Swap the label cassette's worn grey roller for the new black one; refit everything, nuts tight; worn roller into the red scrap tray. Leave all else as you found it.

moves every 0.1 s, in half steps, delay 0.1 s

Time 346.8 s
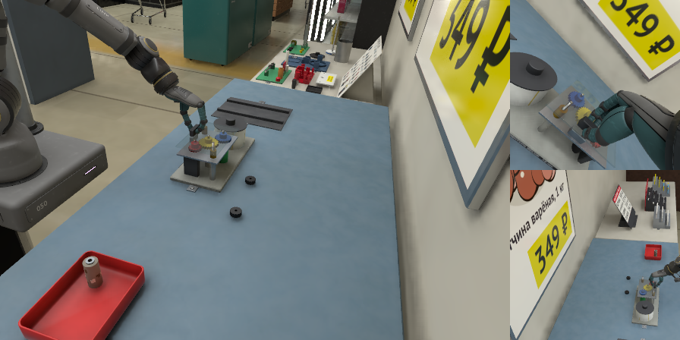C533 R470602452515599496593484466011t512526605i517549605m503550606e383516424

Rt500495500i500507500m500506500
Rt501493500i500510500m500509500
hold
Ri501505500
Rt500499500
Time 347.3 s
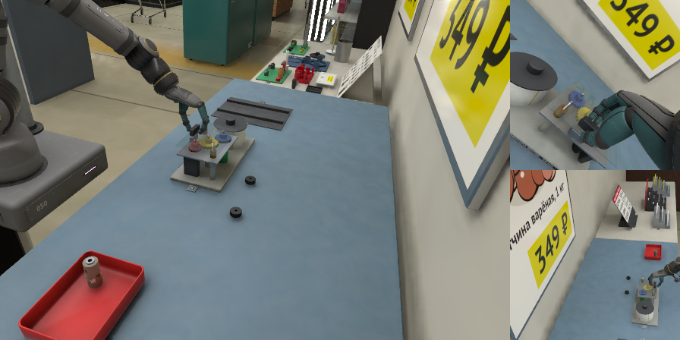C533 R470602452515599496593484466026t513520605i517558605m503558605e383516424

R501488498
R501472498
R509456493502502499500t500496500i500504500m500504500
R523450487502508501500i500505500m500505500
R549458476502518506500t500496500
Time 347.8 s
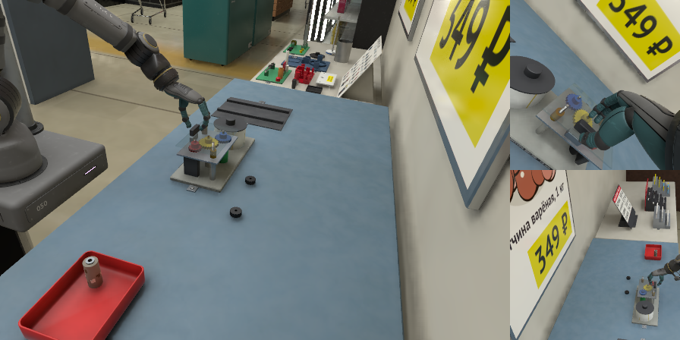C533 R470598452515599496593484466030t513518605i518560605m503561605e381516423

R581478463503528510500
R603496453503536512500
R612510448506540513500
R612522448505540511500e612556509
R608536449507540511500
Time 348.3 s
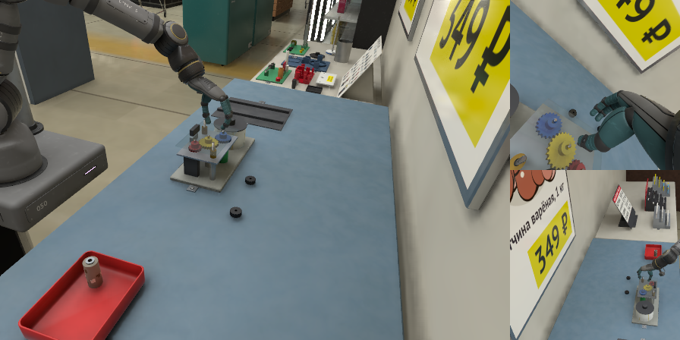C533 R486594445508600496585491448038t513514605i518565605m503565605e394520425

R597558455507534509500
R577582464506526507500
R557598472503518503500
R538602481502512501500
R525590487502508499500
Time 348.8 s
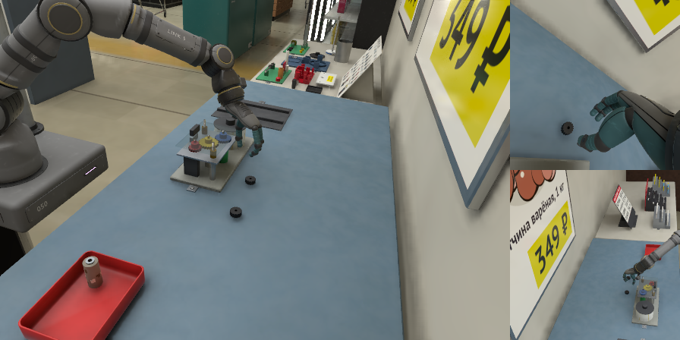C533 R505607437500600499571500429038t513514605i518565605m503565605e415535427

R512572492
R505550496
hold
R499510498500500500500
hold
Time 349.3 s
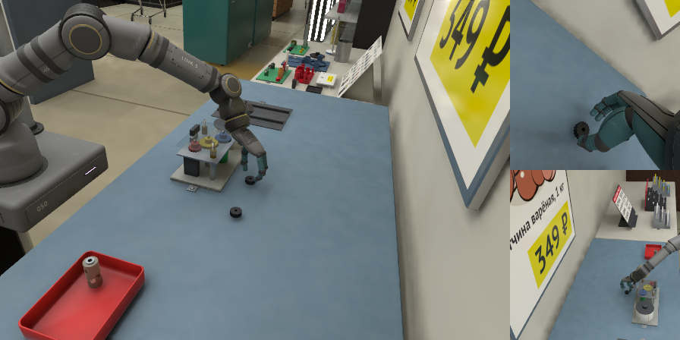C533 R508621435500600500568500427038t513514605i518565605m503565605e421542429

hold
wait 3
R499508498
R499518498
R499524498
R499524498t500505500i500497500m500497500
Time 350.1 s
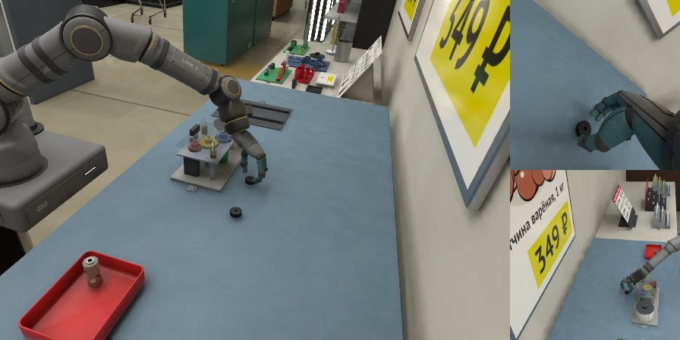C533 R508623435500600500568500427038t513514605i518565605m503565605e421543429

R499516498t500507500i500495500m500495500
R499510498i500495500m500495500
Rt500506500i500495500m500494500
Rt500505500i500495500m500494500
Rt500505500i500495500m500494500
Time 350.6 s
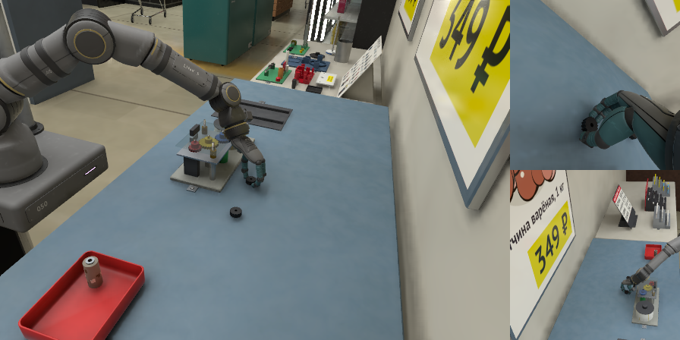C533 R508627435500600500568500427027t513520605i518560605m503560605e422544429

Rt500502499i500499499m500499499
Rt500507498i500497499m501498499
Rt501513496i500494498m501497498
Rt501515496i500492498m501495498
Rm500495498
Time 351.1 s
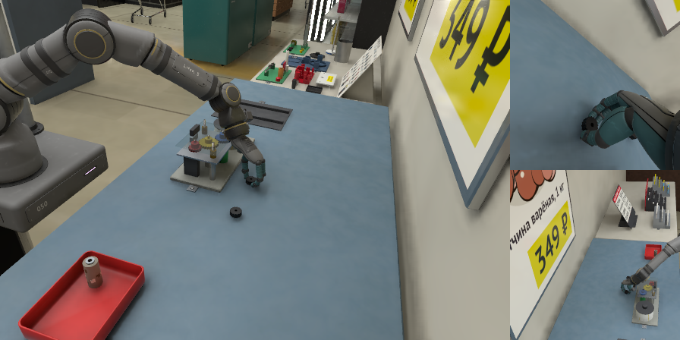C533 R508627435500600500568500427022t513522605i518558605m503557605e422544429

Ri499491498m500494498
hold
hold
R499480498
R500460500
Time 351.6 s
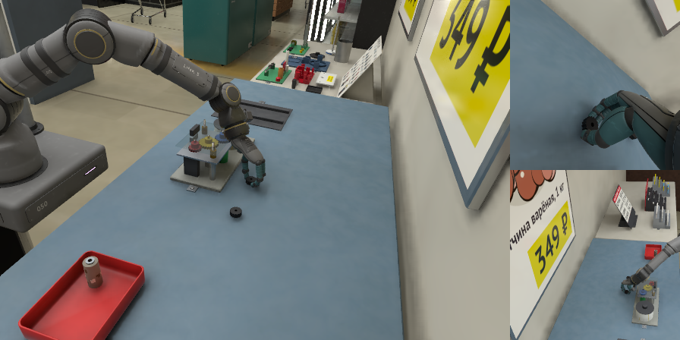C533 R508627435500600500568500427021t513524604i518557605m503557605e422544429

R496434501500496500500
R491416507500492500500
R482398511500486500500
R474388520500478500500
R457394533500460500500
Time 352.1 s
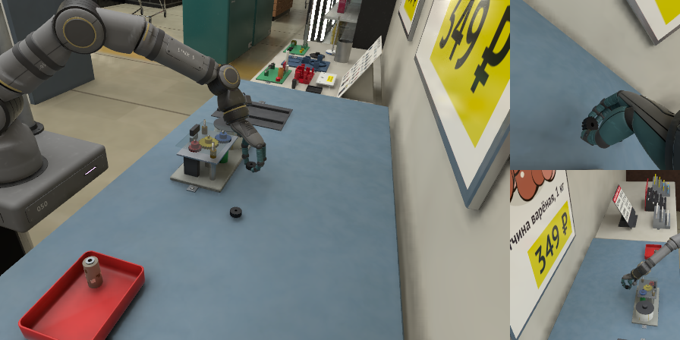C533 R507614436500600500571500430021t513524604i518557605m503557605e418538428

R439410550500442500500
R422436563500424500500
R411456574500414500500
R405472578501408502500
R404478580501408502500
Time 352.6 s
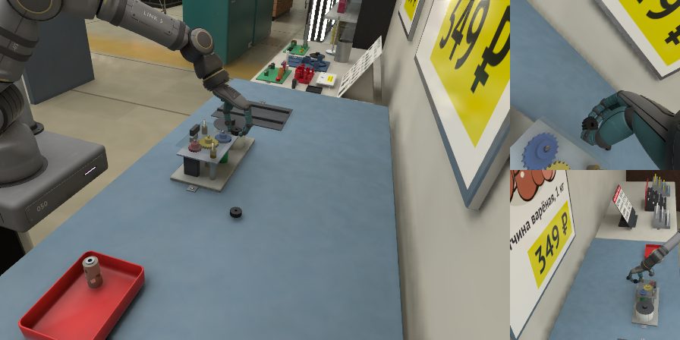C533 R494596447500600500594500466021t513524604i518557605m503557605e401523423

R409482575500412500500
R421488565500422500500
R444504546500444500500
R468518527501466502500
R485520512
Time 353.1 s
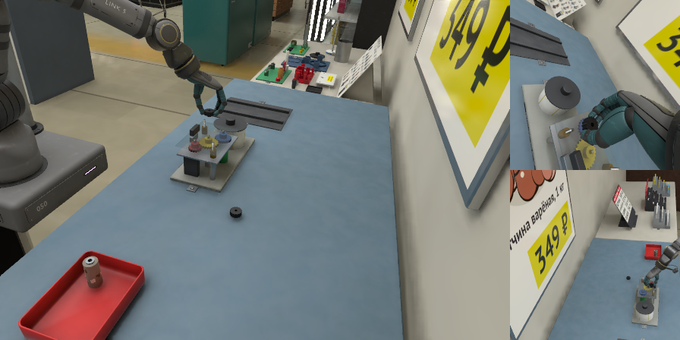C533 R476593462501600499597500525021t513524604i518557605m503557605e387517420

hold
hold
hold
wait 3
R499502498502500499500
R497502497504500499500
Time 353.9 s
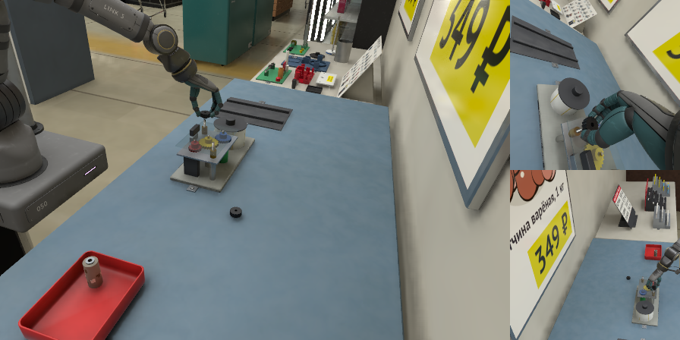C533 R474596464500600499595500531021t513524604i518557605m503557605e387517419

R497504497
hold
R499504498
R499508498
R499510498
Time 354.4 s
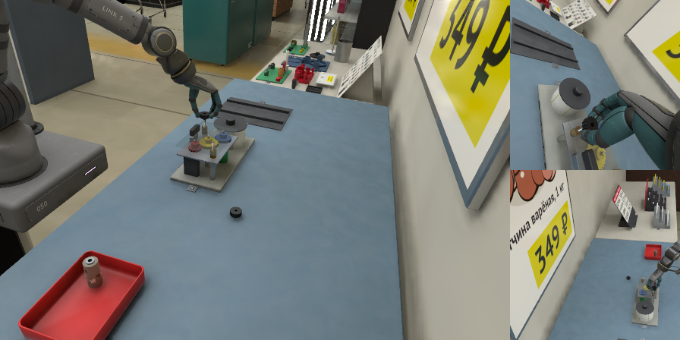C533 R474596464500600501595500531021t513524604i518557605m503557605e387517419

R499510498
hold
R499504498
hold
hold
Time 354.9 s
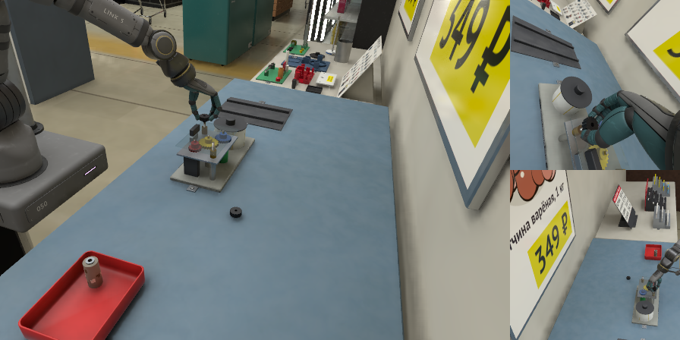C533 R474598464500600501595500531021t513524604i518557605m503557605e387517419

hold
R501506498t502513496
R502512499t502510497i500494498m500496499
R502512499t501503500i500498500m500499500
R502508499t499500500i500501500m500501500
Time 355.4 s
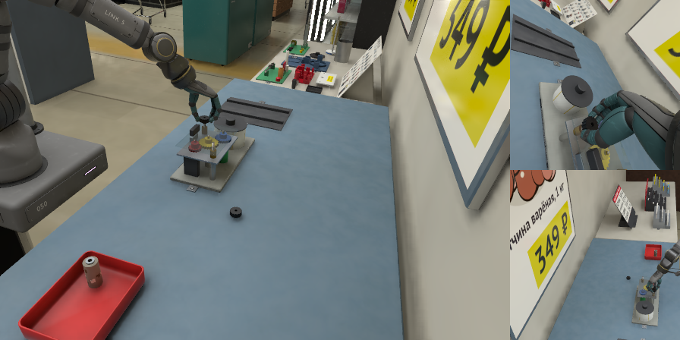C533 R474600464500600501595500531021t513523604i518557605m503557605e388517419

R513502501t499499500i500501500m500502500
R524498506498500501500t500499500i500502500m500502500
R525498514t500499500i500503500m500503500
R520498521t500497499i500506500m500506500
R519500524t501500499
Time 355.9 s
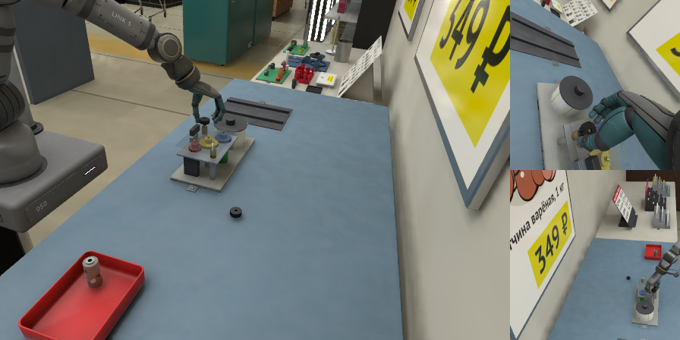C533 R477600465499600500595501531035t512512605i518560605m503560605e391518420

R520500521t502504499
R527500513t502507499
R530500502t500510499
R530500490t499511499
R528498480t496511499
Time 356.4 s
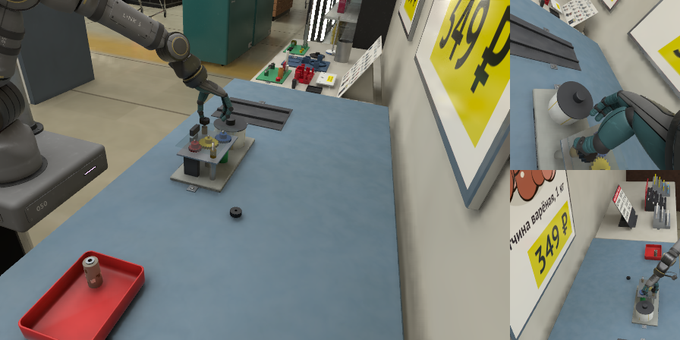C533 R481601469500600500595500531042t517510604i518564605m503565605e396520421

R519500470t493509499
R509500464t490507499
R497500466t488501500
R484500471t490496500
R476502482t493492501
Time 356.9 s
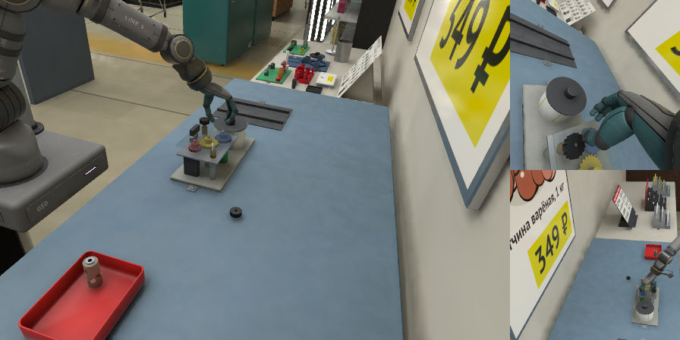C533 R483600464500600500595500531027t512525602i518564605m503565605e397521420

R471502491t496489502
R472502504t500488502
R475500513t503488502
R484500523t505490501
R493500529t508493501
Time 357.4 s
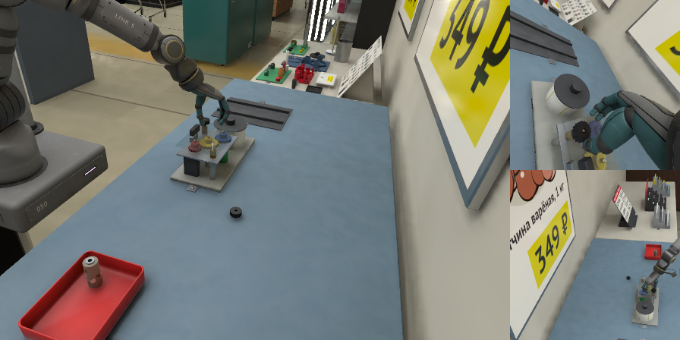C533 R479601463500600500595500531037t504515604i518564605m503565605e393519419

R506500528t510498501
R515500525t510502501
R523498515t509506501e525510499
R528498505t506510500
R528498490t503512500
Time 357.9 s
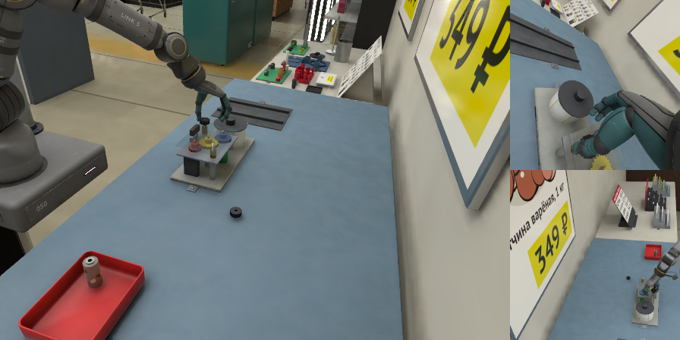C533 R479601469500600500595500531048t514504605i518564605m503565605e395520421

R526498482t499512499
R517500472t496511499
R507500467
R497500466t492504500
R485502469t490498501
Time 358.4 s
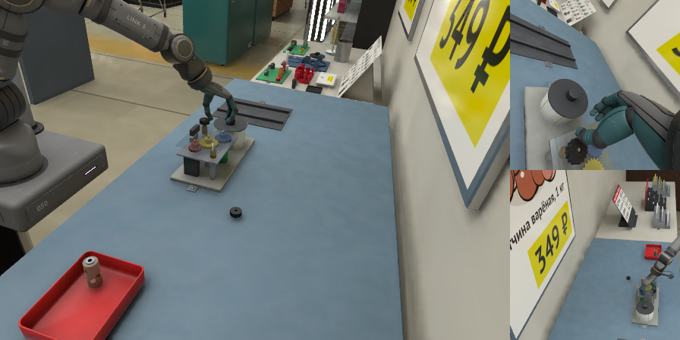C533 R484600467500600500595500531031t522521603i518564605m503565605e398521419

R476502480t488492501
R470504490t489487502
R469504502t492483502
R473504514t497480502
R482502524t502482502
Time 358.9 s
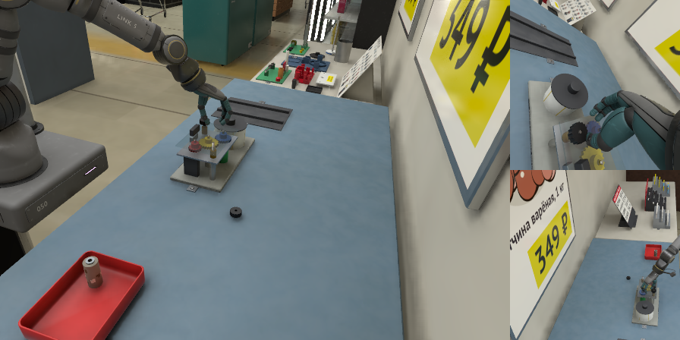C533 R479601463500600500595500531031t504521603i518564605m503565605e394519418

R491500529t507487501
R504500528t510494501
R515500523t510500501
R524498512t508504501
R527500501t505508501
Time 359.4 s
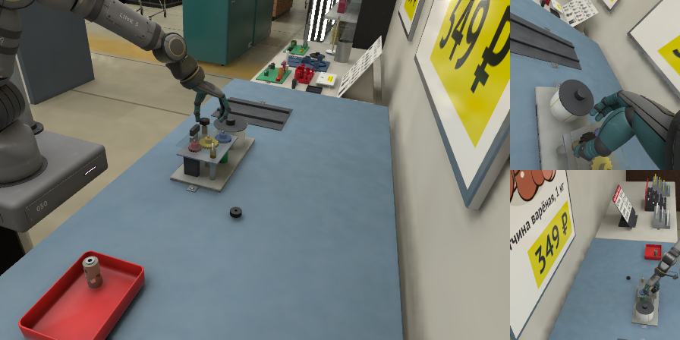C533 R479601468500600500595500531049t511503604i518564605m503565605e394520420

R526498491t503511500
R524500481t500513500
R517500472t496514500
R509500466t494512500
R501500465t491512500
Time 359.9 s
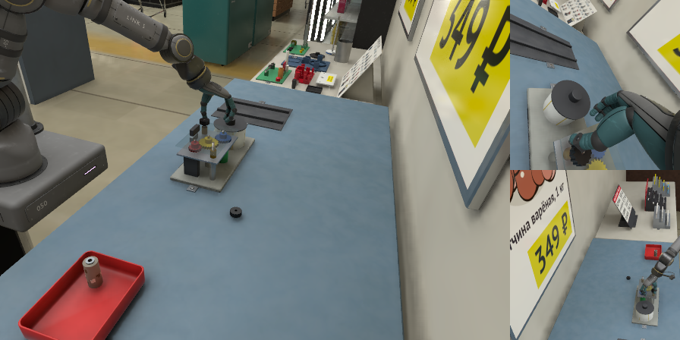C533 R483601468500600500595500531042t526510604i518564605m503565605e398521420

R490502465t487509499
R480502472t484501500
R471502485t485493501
R471504500t485486502
R470502510t488480503
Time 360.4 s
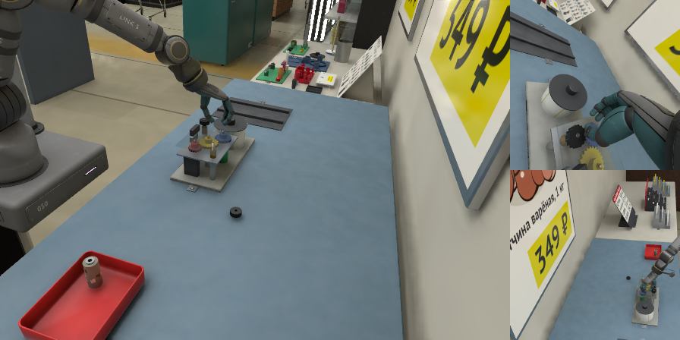C533 R481601463500600500595500530019t515533601i518564605m503565605e395520418

R465502516t495477503
R465502516t501479502
R472500506t507485501
R487498491t509496501
R496500487t509504501
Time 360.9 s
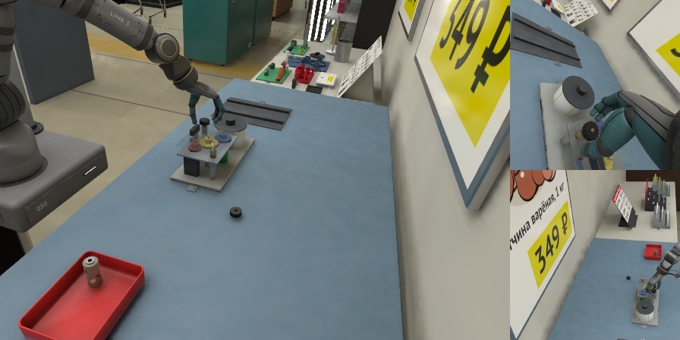C533 R475601466500600500595500531044t504508603i518564605m503565605e390518420

Rt507507501
hold
hold
hold
R513500501t500501500
R522500504
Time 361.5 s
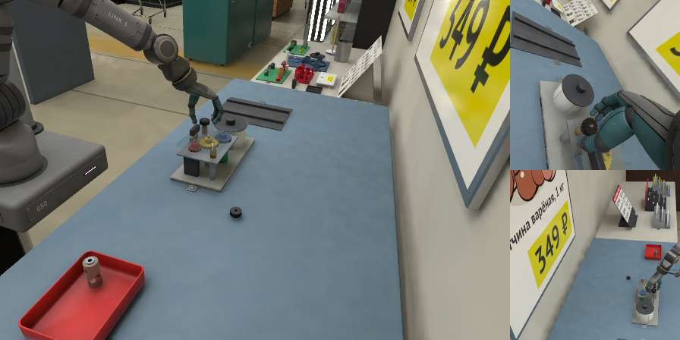C533 R474601464500600500595500531039t513513605i518564605m503565605e390518419

R522500513
R515500519
R515498523
R520500521t501507500
R527500513t502509500
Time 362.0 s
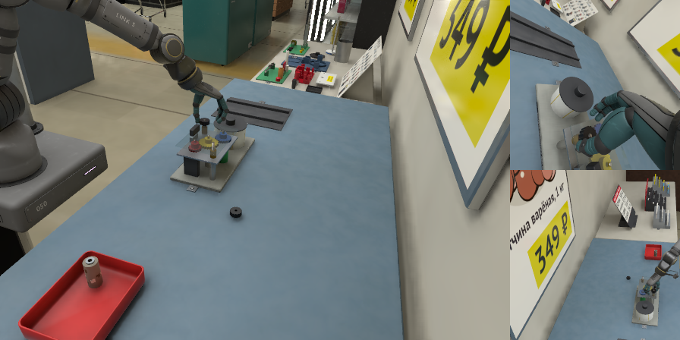C533 R478601467500600500595500531044t511507605i518564605m503565605e394519420

R532500502t501511499
R530500490t499513499
R527500478t495513499
R516500469t492510499
R507500465t490506499
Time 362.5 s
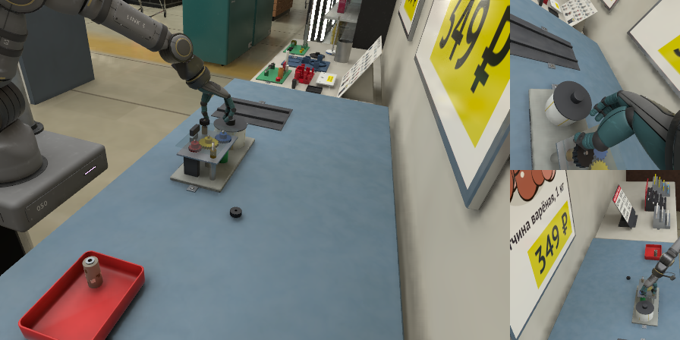C533 R483601469500600500595500531036t520516604i518564605m503565605e398521420

R492500469t491500500
R480502474t493495500
R473500487t496492501
R472502495t498489501
R473500507t501487502
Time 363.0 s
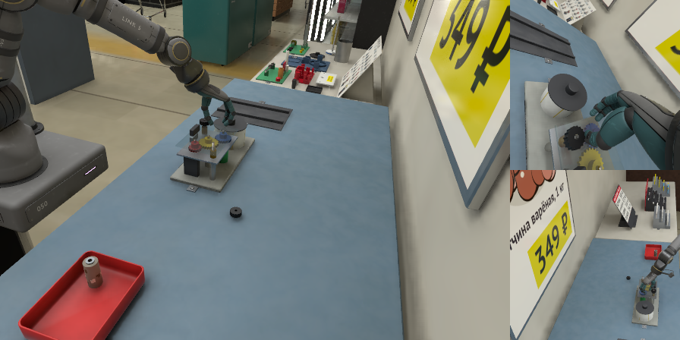C533 R482601463500600500595500531027t508525602i518564605m503565605e395520418

R476500517t504487502
R487500527t507489502
R496500530t510494501
R510500528t511499501
R518498522t510504500
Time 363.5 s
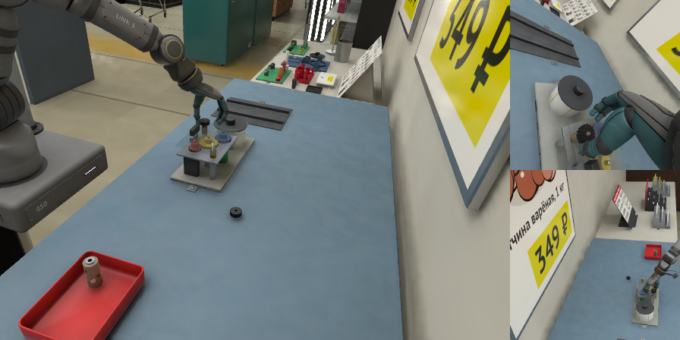C533 R478601466500600500595500531046t507506604i518564605m503565605e393519420

R516484512500496500500t507507500
R507474502500488500500t504510500
R498474494500460500500t500509500
R493484491500430500500t498508499e525514427
R493494489500404500500t496504500
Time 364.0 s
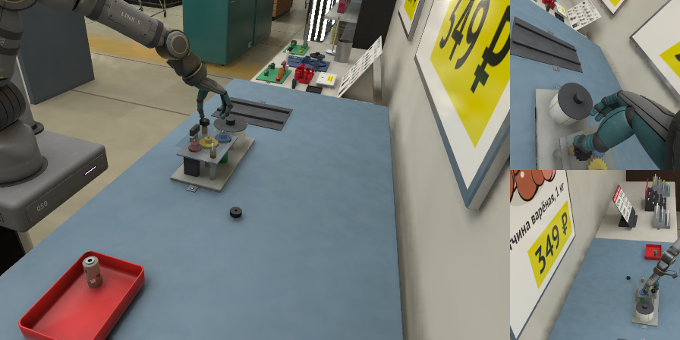C533 R480599469500600500594501535041t518510605i518564605m503565605e395520419

R492494488502388499500t496500500
R490490486504380499500t496499500
R489492484506376498500t496498500
R489494484504376501500t498499500
R488498485502376501500
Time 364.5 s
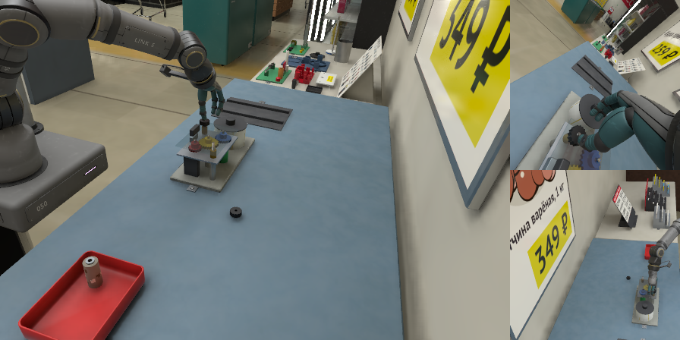C533 R477598467500600499539501592037t513515604i518564605m503565605e409532397

R488500487502380501500
R489502489502388499500
R489502491500408500500
R492502492500432500500
R494500493498460501500
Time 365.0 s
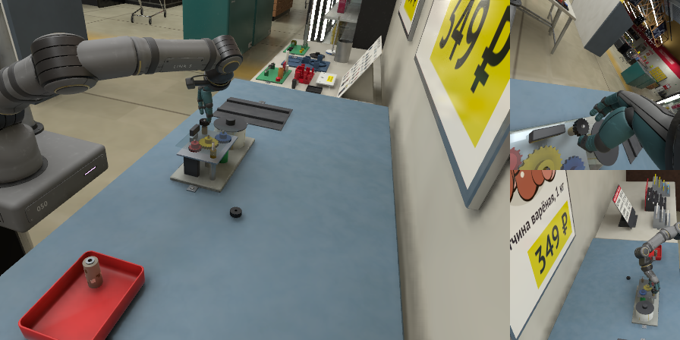C533 R475597464501600501457500590038t512514604i518564605m503565605e424550398

R496500495498480501500
hold
hold
hold
R500506500
